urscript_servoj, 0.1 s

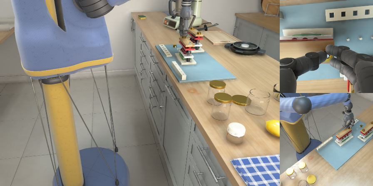R joints 114 14 -115 102 -67 18 111, 732 44 1090, 1 0 -100, 42 91 0, 0, tips 0 -10 172, 15 7 174, -15 18 176. Torso joints 777. Base. Camera -206 -1273 1518, 37 79 -48, 91 -42 0
servoj([1.9912, 0.2393, -2.0128, 1.7789, -1.1646, 0.3173, 1.9447])
rq_move(254)
set_thumb([0.000, -0.010, 0.172])
set_index([0.015, 0.007, 0.174])
set_middle([-0.015, 0.018, 0.176])
set_torso([0.777])
set_base([0.000, 0.000, 0.0000])

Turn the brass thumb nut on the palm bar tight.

servoj([1.9725, 0.2438, -1.9957, 1.7726, -1.1843, 0.3063, 2.1404])
rq_move(255)
set_thumb([0.000, 0.001, 0.167])
set_index([0.015, 0.003, 0.172])
set_middle([-0.015, 0.003, 0.171])
set_base([0.000, 0.000, -0.0004])
